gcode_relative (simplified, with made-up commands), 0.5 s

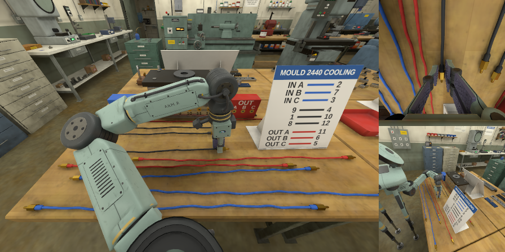R 509 -208 29, -3 -14 -99, 97 -24 0, 15. Base. Head -14 41. Camera 238 -21 405, 73 -19 -66, -25 -97 0

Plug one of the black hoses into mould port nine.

G91 G1 X26.9 Y19.7 Z45.5 A-0.1 B-0.2 C14.5 S0.0
